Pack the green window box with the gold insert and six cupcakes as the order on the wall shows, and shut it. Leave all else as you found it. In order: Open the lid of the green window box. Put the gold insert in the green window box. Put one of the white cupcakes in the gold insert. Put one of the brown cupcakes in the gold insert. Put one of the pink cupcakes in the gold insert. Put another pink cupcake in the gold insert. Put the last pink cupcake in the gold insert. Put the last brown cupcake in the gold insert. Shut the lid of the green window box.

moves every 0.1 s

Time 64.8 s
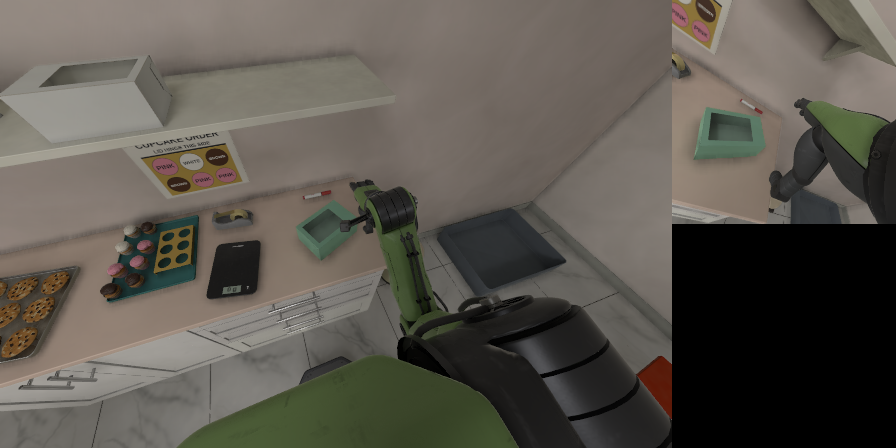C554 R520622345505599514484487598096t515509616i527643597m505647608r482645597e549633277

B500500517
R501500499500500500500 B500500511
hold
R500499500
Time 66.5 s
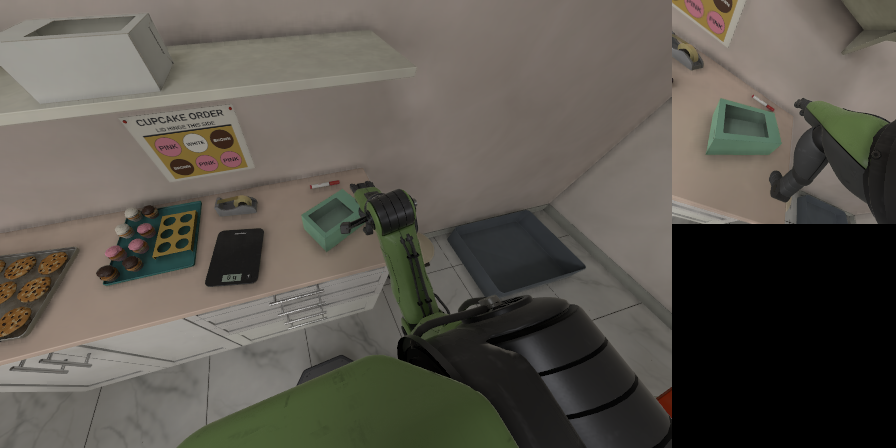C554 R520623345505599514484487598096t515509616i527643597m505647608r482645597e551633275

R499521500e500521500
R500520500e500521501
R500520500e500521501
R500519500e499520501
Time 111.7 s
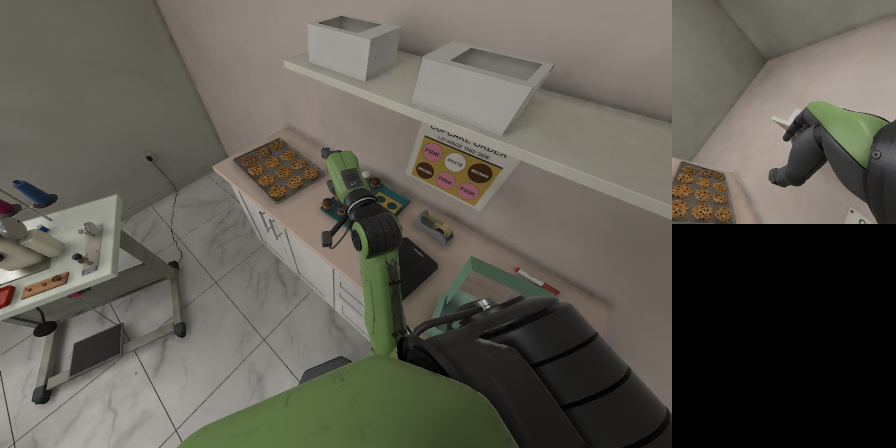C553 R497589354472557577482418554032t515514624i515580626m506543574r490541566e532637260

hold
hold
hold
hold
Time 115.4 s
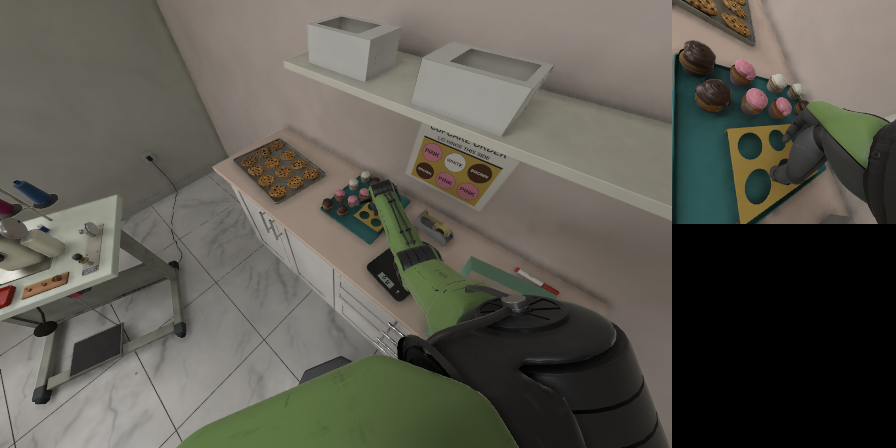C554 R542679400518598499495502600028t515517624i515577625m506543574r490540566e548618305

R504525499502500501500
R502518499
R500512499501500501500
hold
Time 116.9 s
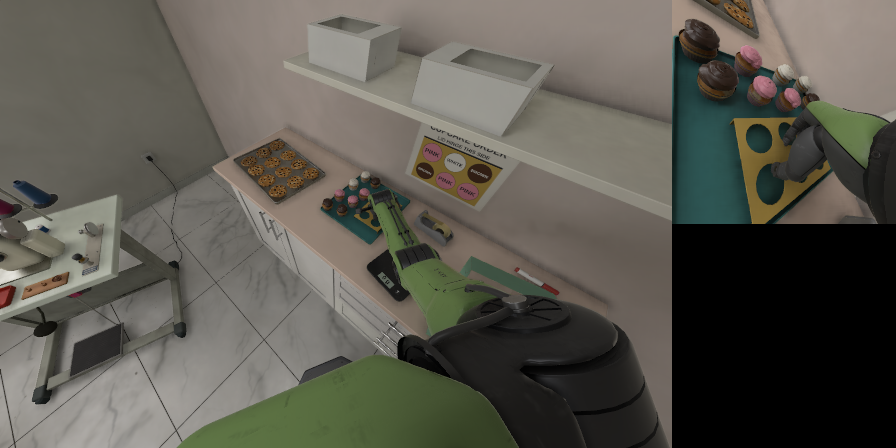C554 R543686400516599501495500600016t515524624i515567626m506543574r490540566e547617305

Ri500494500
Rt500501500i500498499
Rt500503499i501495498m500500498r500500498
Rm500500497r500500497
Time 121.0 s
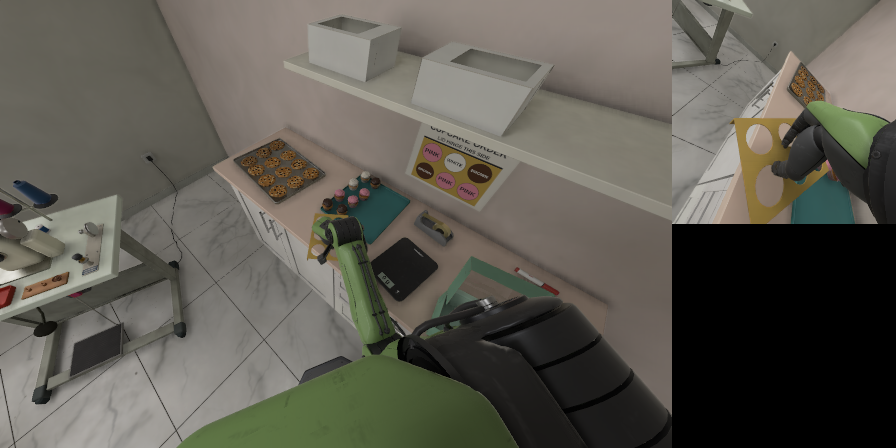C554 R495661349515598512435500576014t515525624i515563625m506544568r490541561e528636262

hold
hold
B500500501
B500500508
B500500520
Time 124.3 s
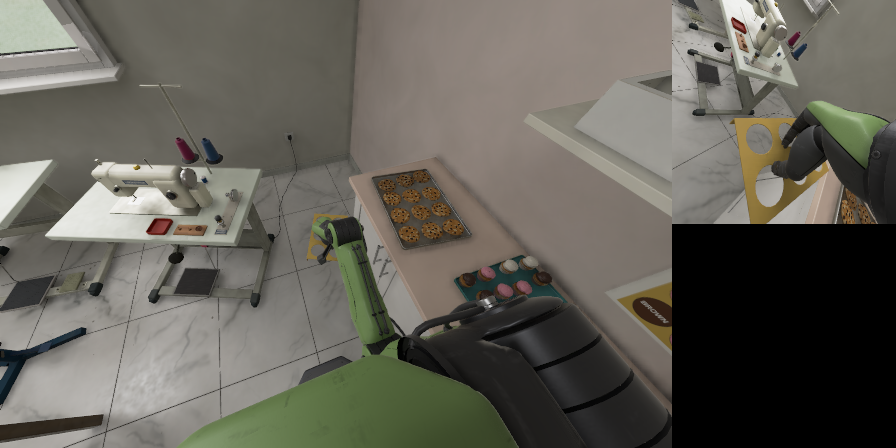C554 R494661349515598512435500576014t515525624i515563625m506544568r490541561e528636262

B567500500
B563500500
B558500500
B554500500
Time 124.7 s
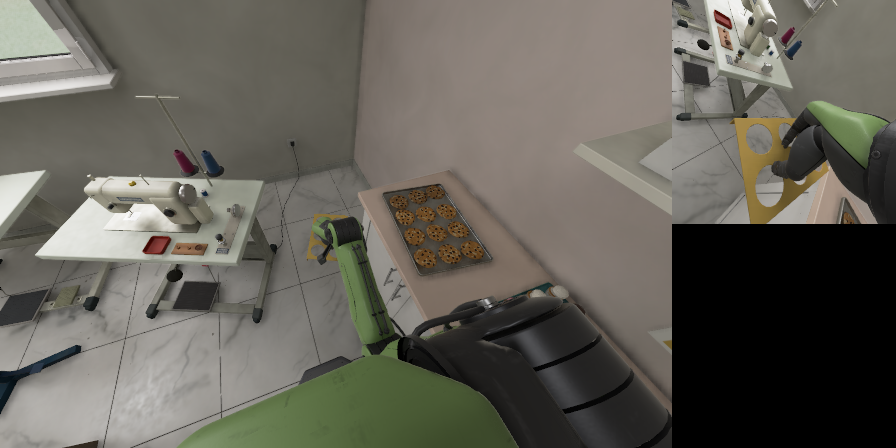C554 R495661349515598512435500576014t515525624i515563625m506544568r490541561e527636264

B548500500
B541500500
B533500500
B525500500
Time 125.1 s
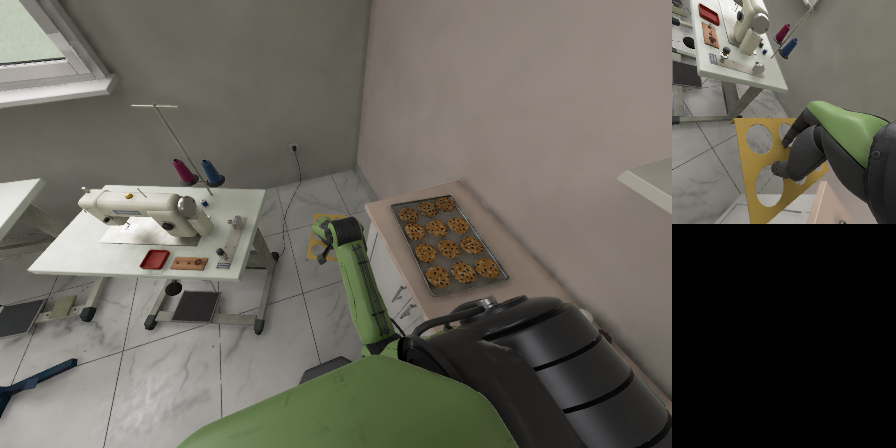C554 R495661349515598512435501576014t515525624i515563625m506544568r490541561e528636263

B517500500
B509500500
B502500499
B499500495
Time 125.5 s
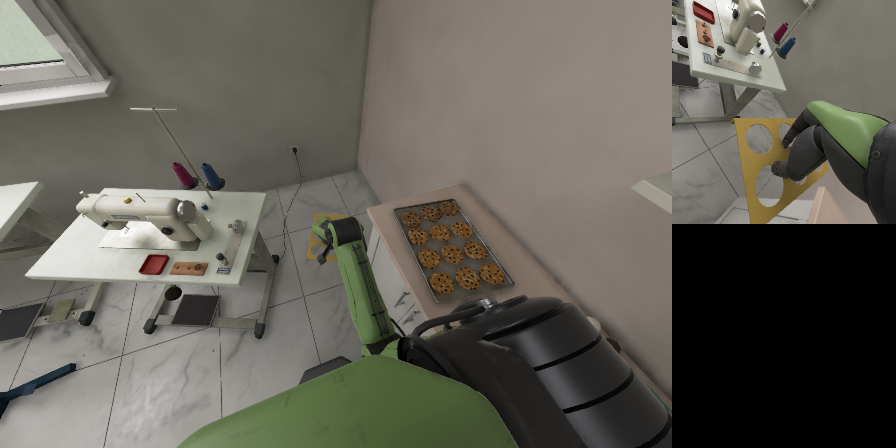C554 R495661349515598512435501576014t515525624i515563625m506544568r490541561e528636261

B500500490
B500500483
B500500477
R501500501 B500500472
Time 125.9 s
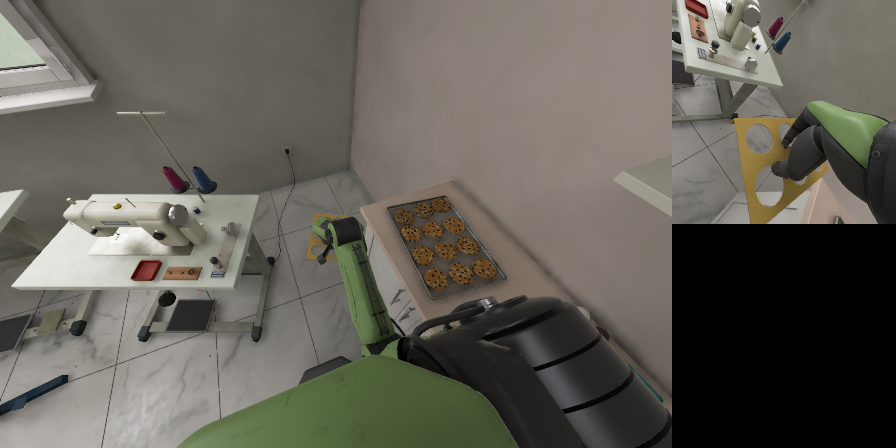C554 R495661349515598512435500576014t515525624i515563625m506544568r490541561e528636262

B500500467
B500500462
B500500456
B500500452
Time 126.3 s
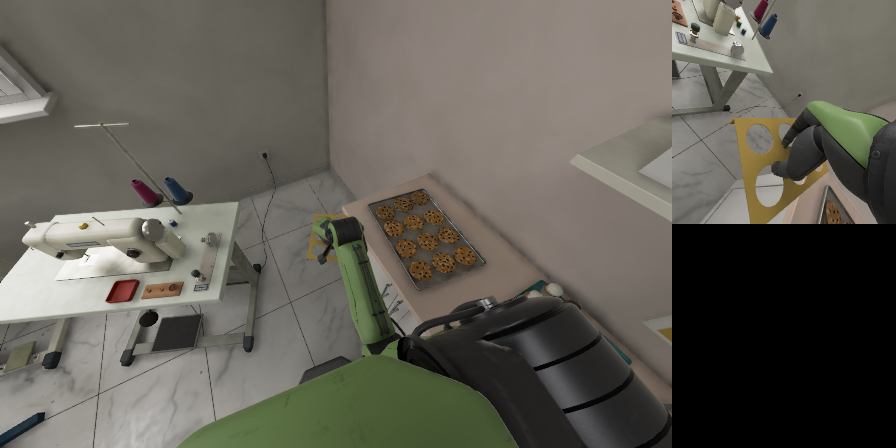C554 R495661349515598512435500576014t515525624i515563625m506544568r490541561e528636262

R500500500500501500500 B500500448
B500500443
R501500500500500500500 B500500439
B500500435
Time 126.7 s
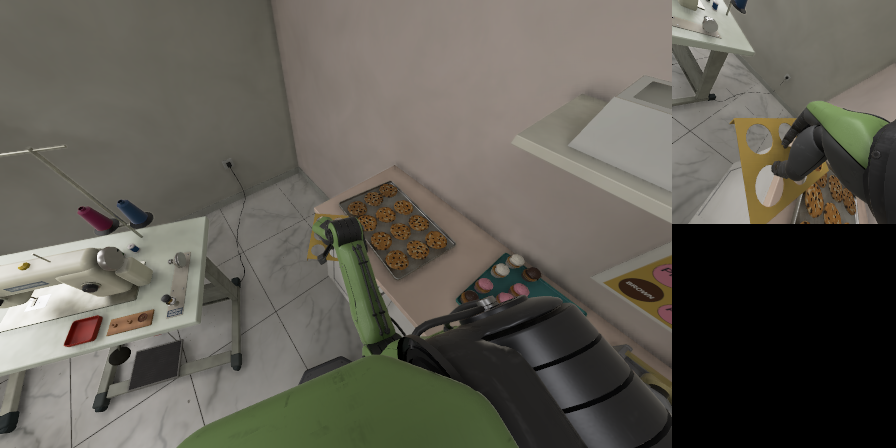C554 R495661349515598512436500577014t515525624i515563625m506544568r490541561e529636261

B500500431
B500500428
B500500425
B500500423
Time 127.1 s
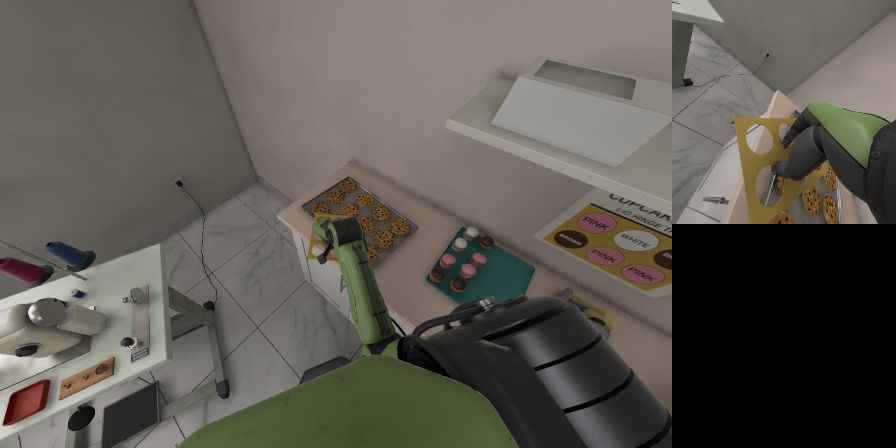C554 R495661349515598512436500577014t515525624i515563625m506544568r490541561e528636262

B500500420
B500500418
B500500416
B500500415
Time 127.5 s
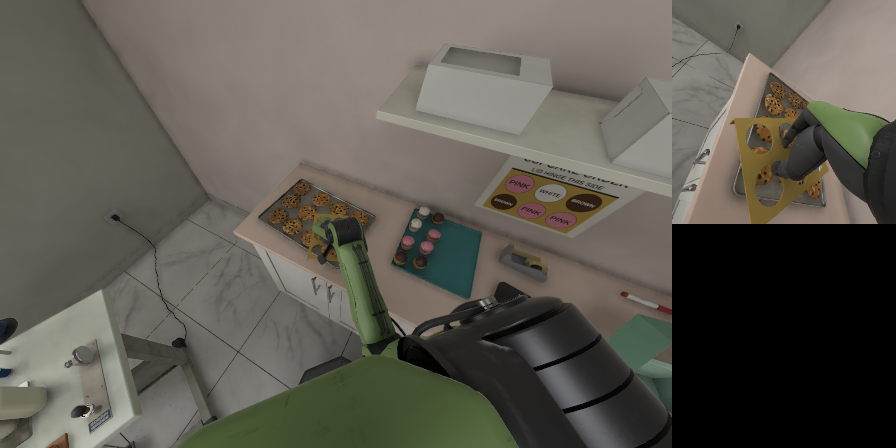C554 R495661349515598512436500577014t515525624i515563625m506544568r490541561e528636262

B500500413
B500500413
B500500413
B500500413
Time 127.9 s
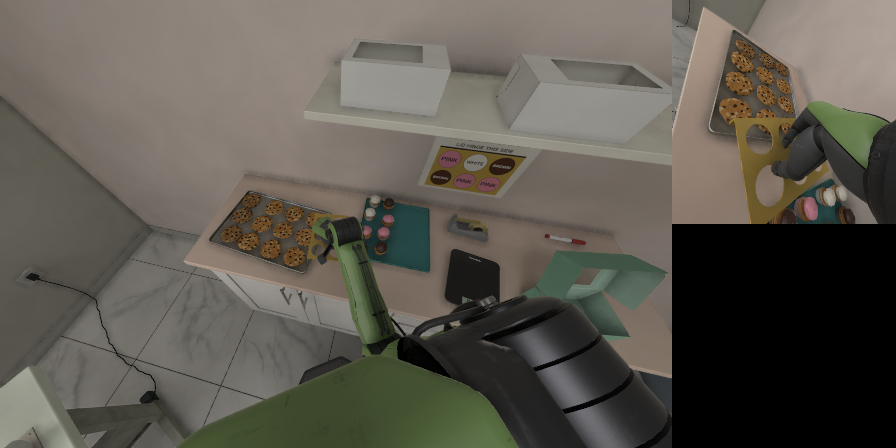C554 R495661349515598512436500577014t515525624i515563625m506544568r490541561e528636262

B500500414
B500500414
B500500415
B500500417
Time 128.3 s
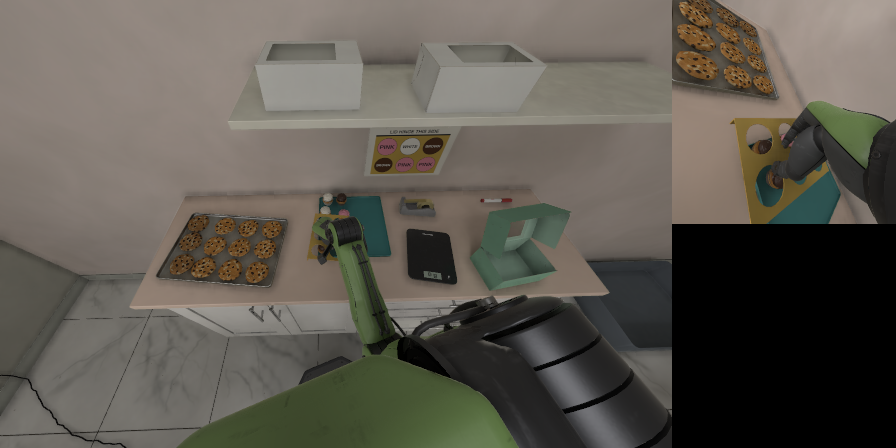C554 R495661349515598512436500577014t515525624i515563625m506544568r490541561e528636262

B500500420
B500500422
B500500424
B500500427
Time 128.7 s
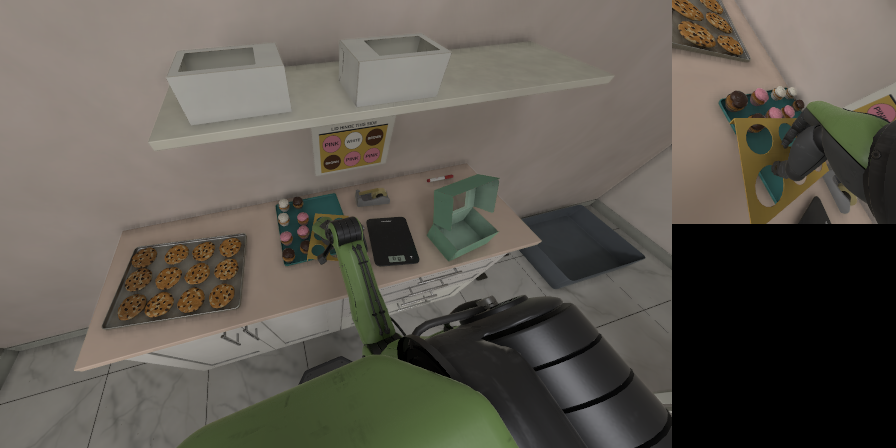C554 R495661349515598512436500577014t515525624i515563625m506544568r490541561e529636261

B500500430
B500500434
B500500439
B500500443
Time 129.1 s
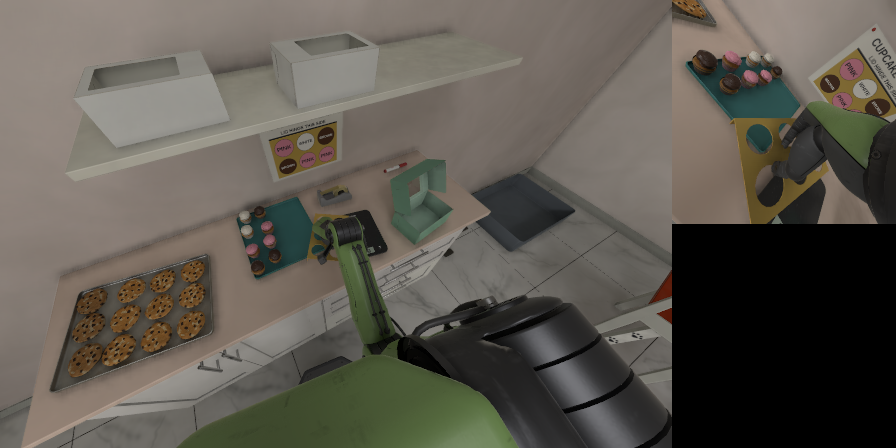C554 R495661349515598512436500577014t515525624i515563625m506544568r490541561e529636261

B500500446
B500500451
R500500500 B500500456
B500500461
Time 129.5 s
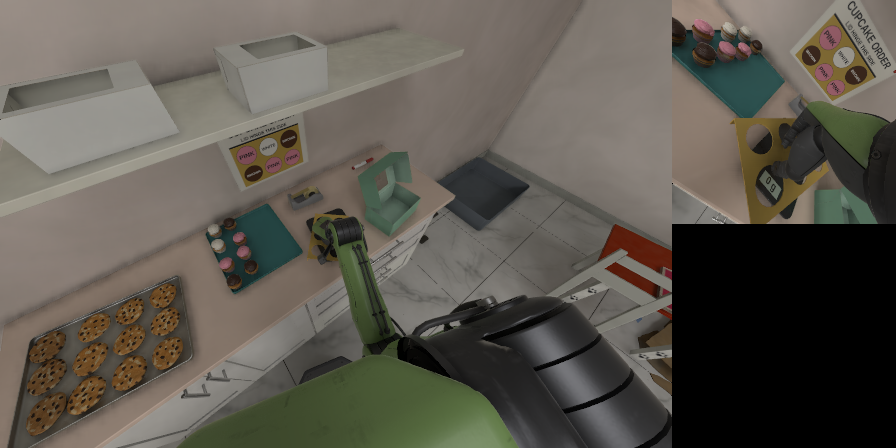C554 R495661349515598512436500577014t515525624i515563625m506544568r490541561e528636262

B500500466
B500500471
B500500476
R499500500 B500500482
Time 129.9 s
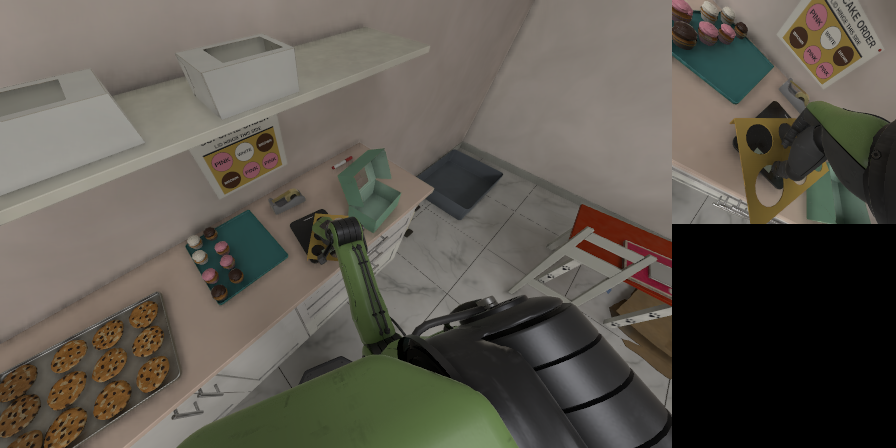C554 R495661349515598512436500577014t515525624i515563625m506544568r490541561e528636262

B500500488
B500500494
hold
hold
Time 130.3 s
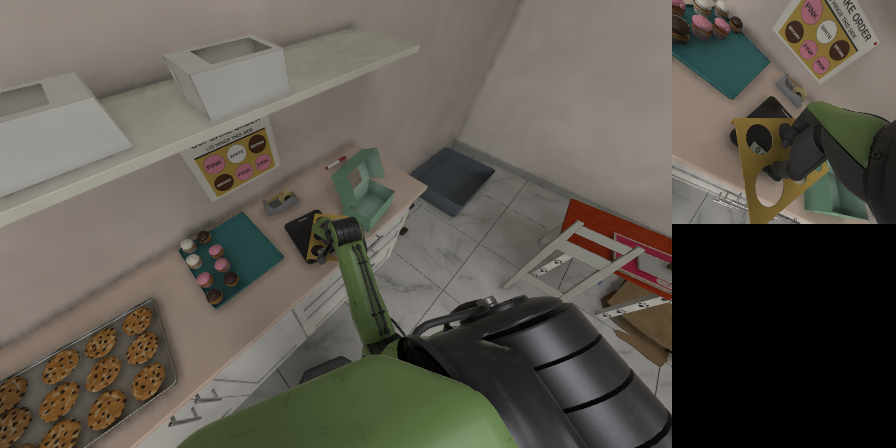C554 R495661349515598512436500576014t515525624i515563625m506544568r490541561e528636262

hold
hold
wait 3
R504494501500502501500
R509486501501505501500
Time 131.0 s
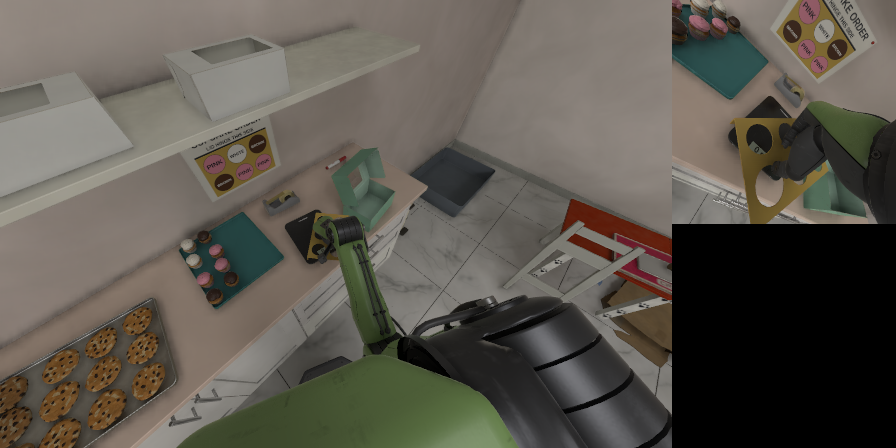C554 R496659349514598512437500578014t515525624i515563625m506544568r490541561e529636262

R516476503501508502500
R523469504501512503500
R529463506502515503500
R533460508503517503500
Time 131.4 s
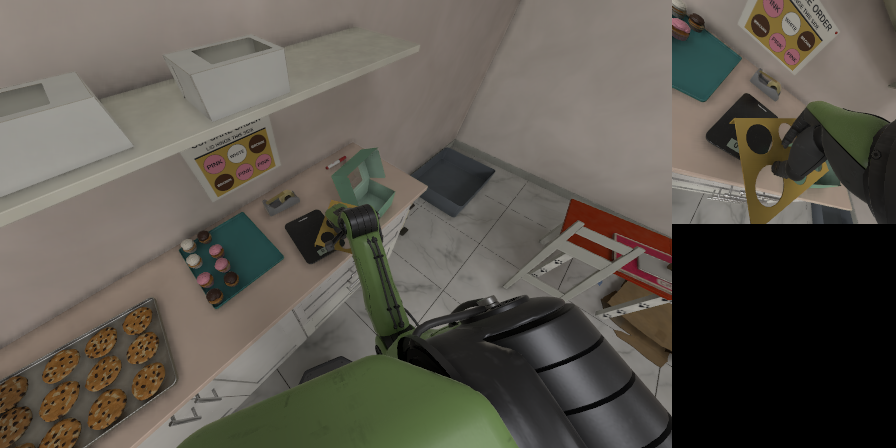C554 R506645351512599512453495588014t515525624i515563625m506544568r490541561e536636267

R536463513503518502500
R538470520503518501500
R537484530502515498500
R535497538500512496500
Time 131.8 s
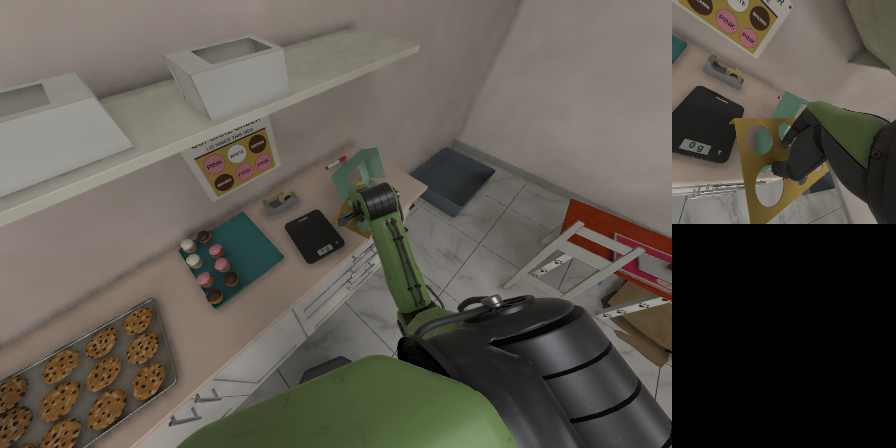C553 R521635362515598512475492597014t515525624i515563625m506544568r490541561e548632279

R535508540499510495500
R535515538500508494500
R536521535500506494500
R537525531501504494500
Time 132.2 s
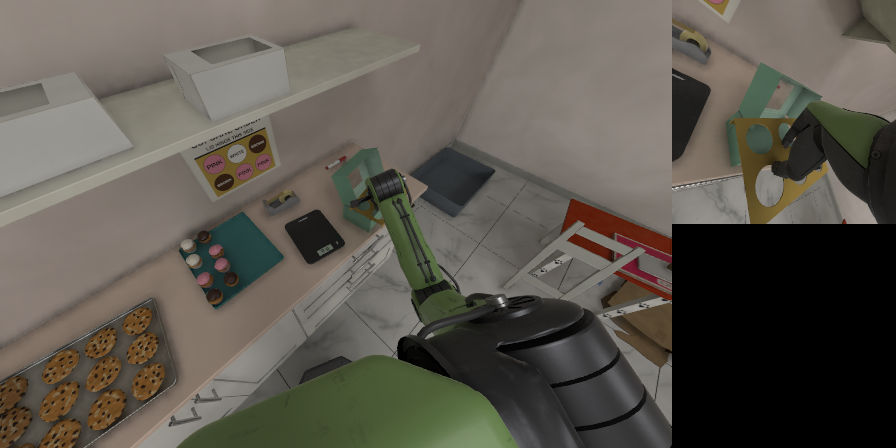C554 R537642377524597509486494599014t515525624i515563625m506544568r490541561e557627288

R535530528501503495500
R532534526501502496500
R523534523
R514532519501499499500
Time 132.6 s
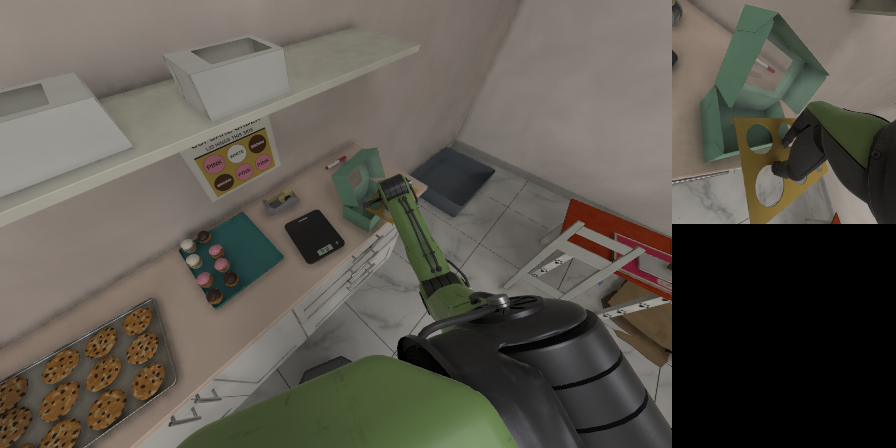C554 R548654387529595509489494599014t515525624i515563625m506544568r490541561e561624291

R507524512
R503516506
R501507502
hold
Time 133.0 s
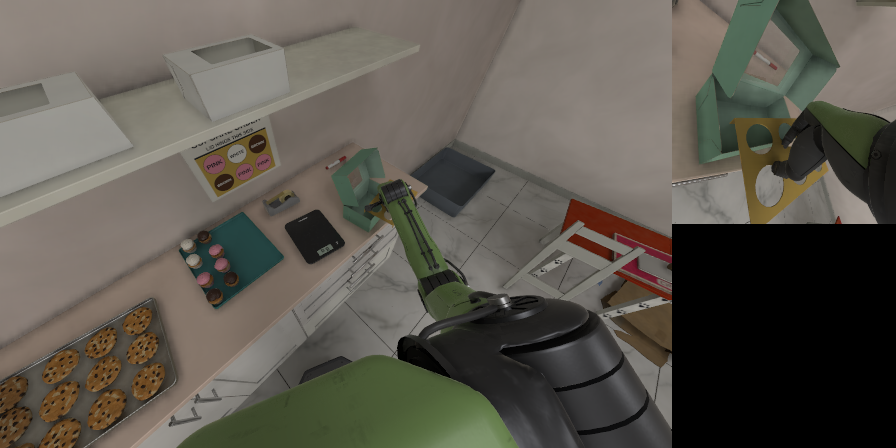C554 R550662391529595510488494599014t515525624i515563625m506544568r490541561e560624292

R500500500
hold
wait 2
R495502502500500501500
R490504506499499501500
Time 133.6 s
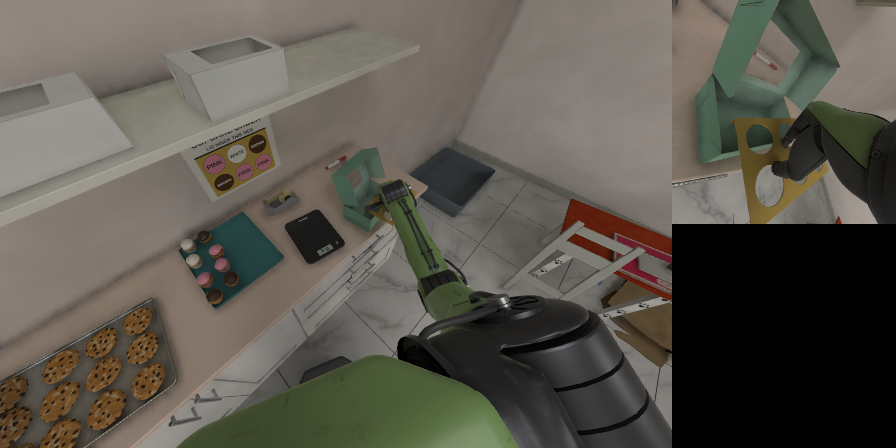C554 R550662391529595510488494599014t515525624i515563625m506544568r490541561e560624292

R483505511497499502500
R478505516497499503500
R475503519497499504500
R475500519497499504500
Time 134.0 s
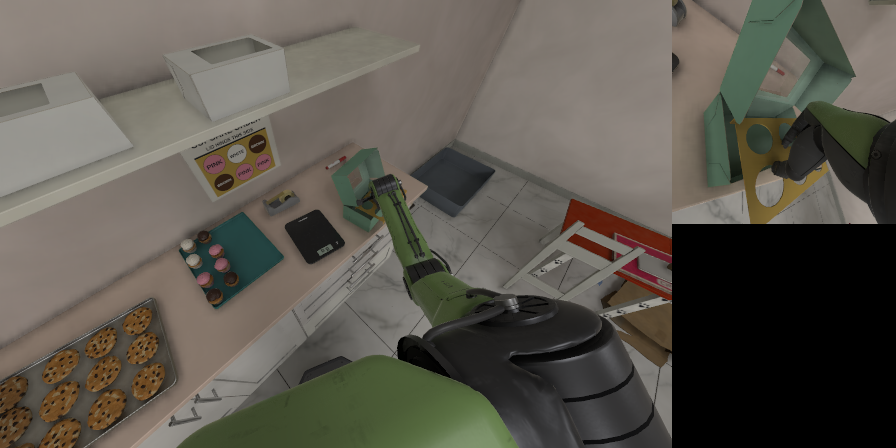C554 R541664397524597506486497599014t515525624i515563625m506544568r490541561e551621299

R478498517497500504500
R484498513498500503500
R489498509499500502500
R492499506499500501500
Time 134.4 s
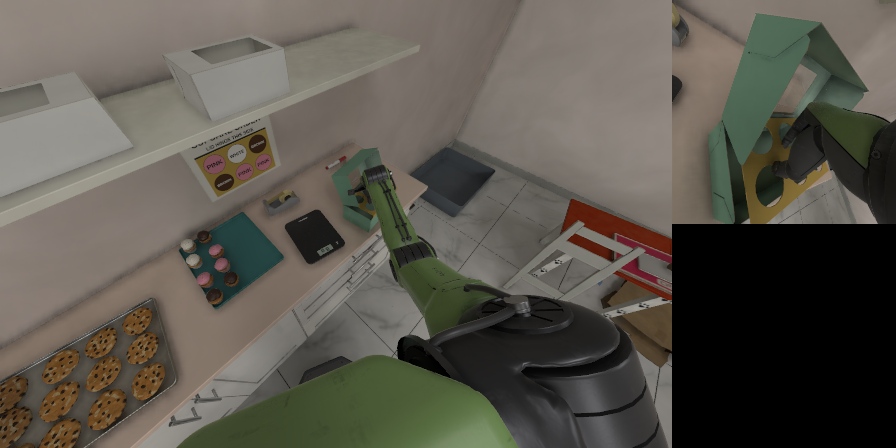C554 R534664403520598502486500599014t515525624i515563625m506544568r490541561e545616307

hold
hold
R499500499
R499500500
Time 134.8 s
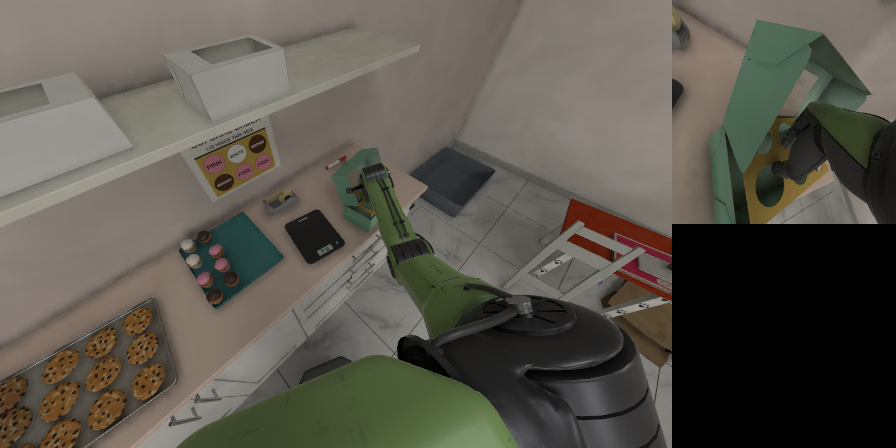C554 R533664404519598502486501599014t515525624i515563625m506544568r490541561e544616308

R499505500500500500500
R500509500
R500512500500500501500
R500514500
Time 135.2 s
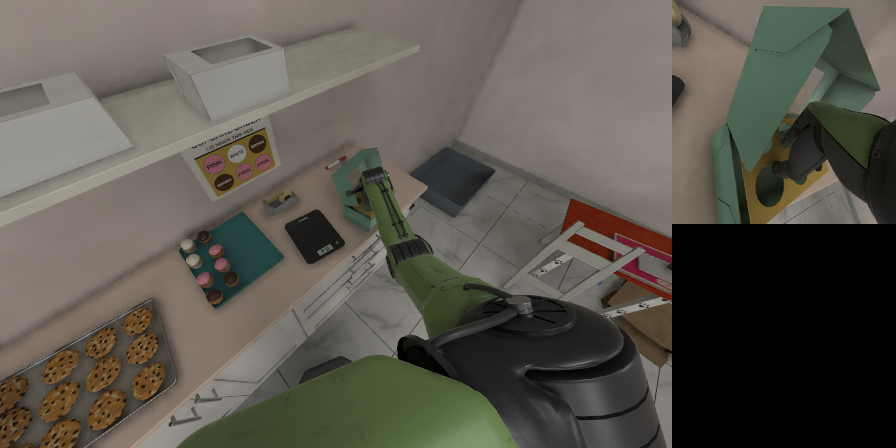C554 R532668404519598502486501599014t515525624i515563625m506544568r490541561e543616308

R500519500
R500524500499500501500
R500526500
R500526501499500501500
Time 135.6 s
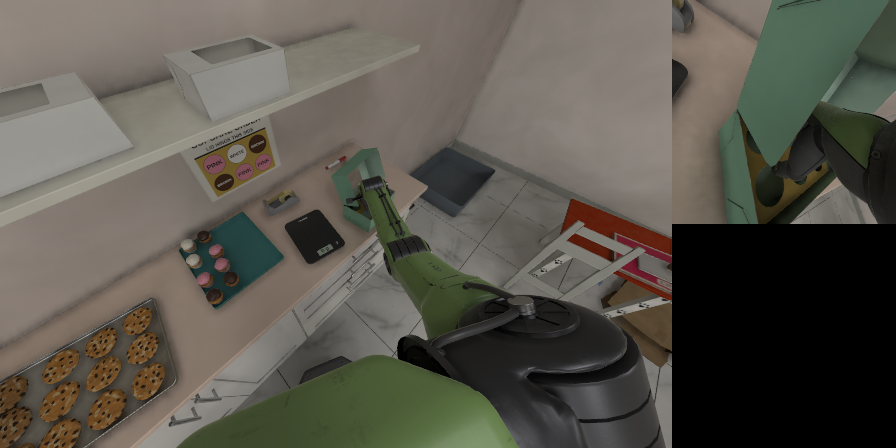C554 R532678404517598500486502599014t515525624i515563625m506544568r490541561e542614309

R500521500
R499514500500500501500
R500510500
R500509499
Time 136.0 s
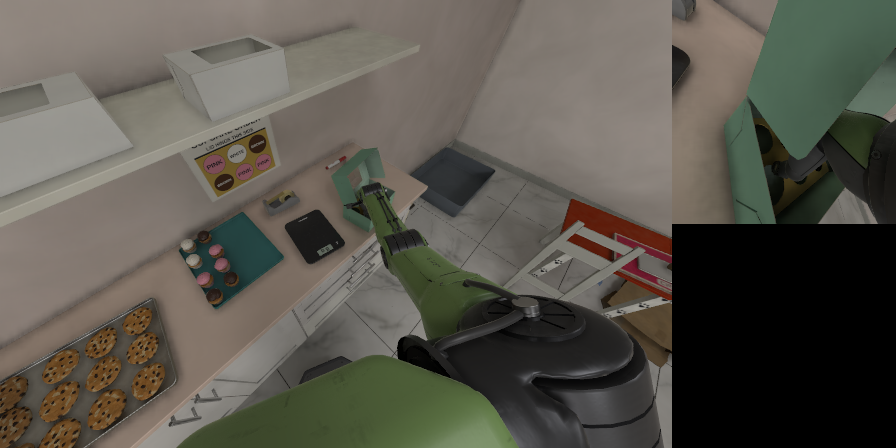C554 R532684404516599500486502599014t515525624i515563625m506544568r490541561e540612312

R500506500
R500503500499500500500
R500501500
hold
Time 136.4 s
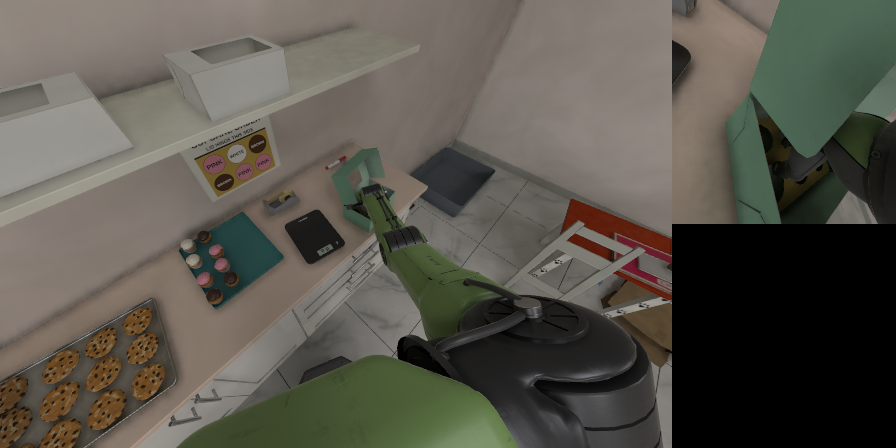C554 R532686404516599499486503599014t515525624i515563625m506544568r490541561e539611313

R500500500
hold
hold
R500501500t500504499i500497499
Rt500501500i500499500
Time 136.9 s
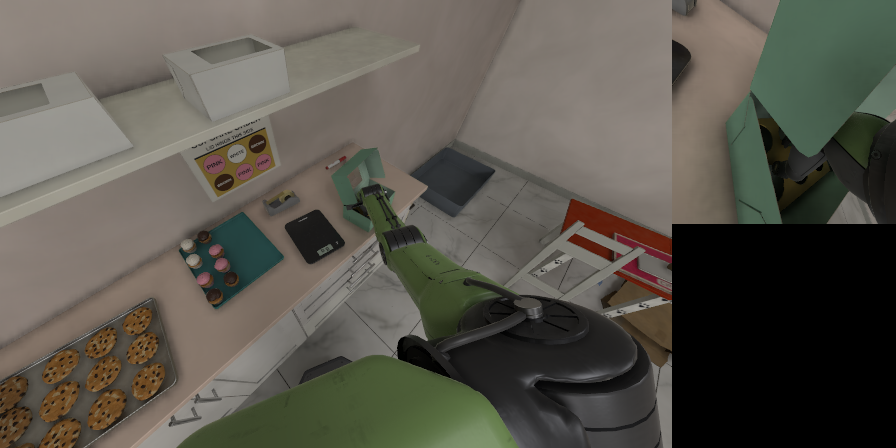C554 R532686404516599499486503599014t515525624i515563625m506544568r490541561e539610313

R499501500t500499500i500501500
R499501500501500500500t500498500i500502500
R500500500t500497500i500503500
R500498500t500496500i500504500
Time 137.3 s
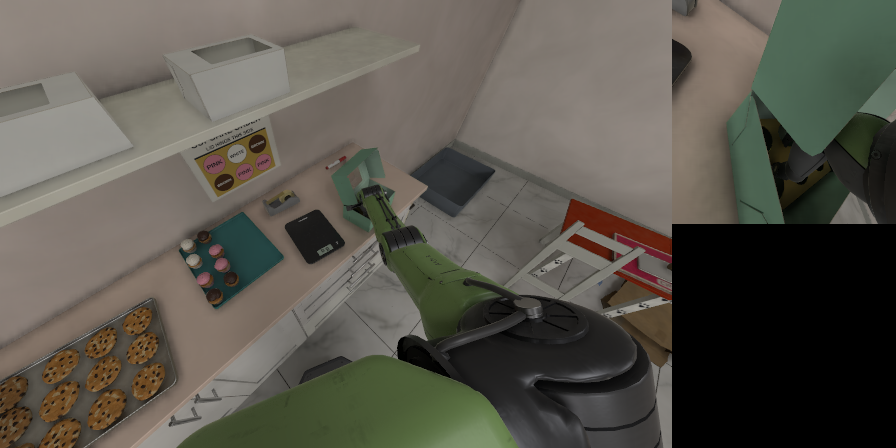C554 R532686404516599500486502599018t515523624i515566625m506544568r490541561e539611313

R500496500t500489500i500514500m500500502r500499502
R500494500i500514500m500499503r500499504
R500491499m500500505
R500486499500501500500r500500503
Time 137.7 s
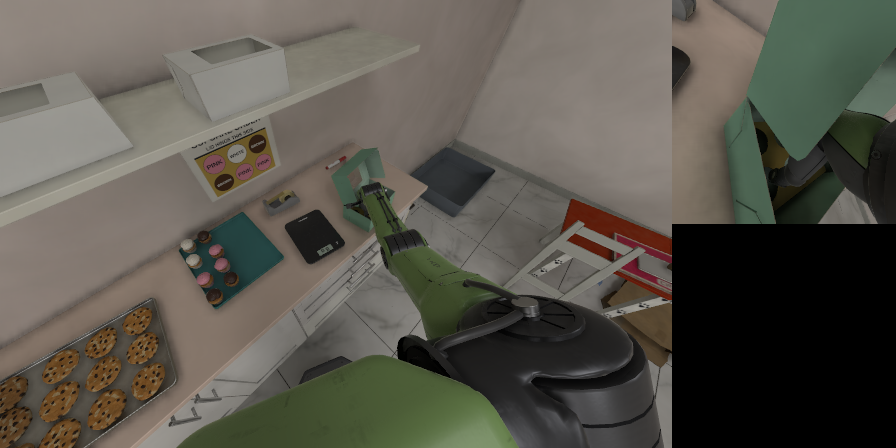C554 R532683404516599500486502599034t515513624i515580626m506543572r490540565e540612312

R500478497499501499500
R501470494498501498500m500500501
R501463485496501497500m500500501
R502462474493502497500
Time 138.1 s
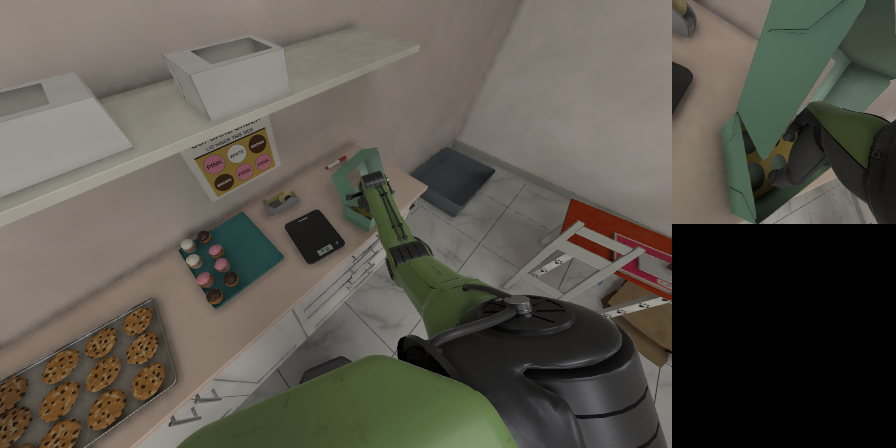C554 R533670399519598495488507599035t515512624i515581626m506543574r490540566e543616307

R504470462493502497500
R505481454494502497500
R505490449495501498500
R504494449496501498500
